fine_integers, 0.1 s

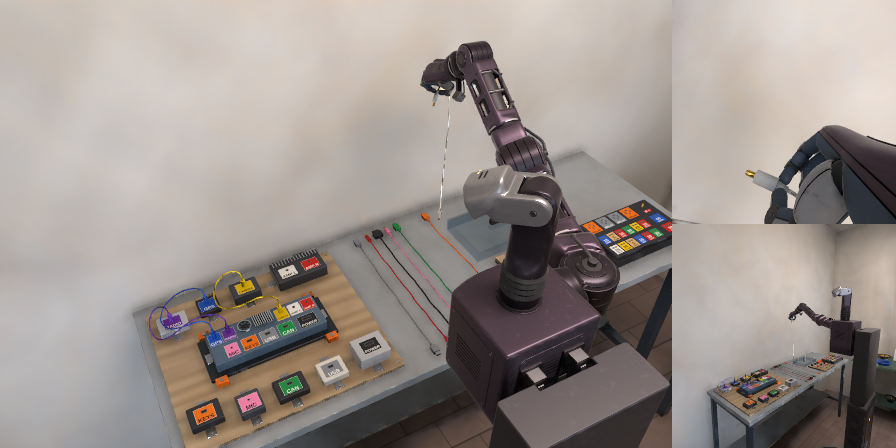R 729 -281 534, 35 -37 -86, 81 58 8, 1, tips 15 29 91, 15 47 92, 6 38 53, -9 35 47, -18 35 43. Base. Camera -433 486 1311, 70 -28 -65, -42 -91 -6
72910,-28052,53373,12190,23243,-2337,92,1483,2883,9079,1532,4711,9234,567,3758,5294,-875,3505,4733,-1823,3470,4261,0,0,0

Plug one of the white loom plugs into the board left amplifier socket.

72956,-28064,53449,12213,23226,-2346,0,1640,4164,8450,1828,3503,8428,567,3760,5286,-893,3521,4725,-1787,3472,4245,-4,11,-2
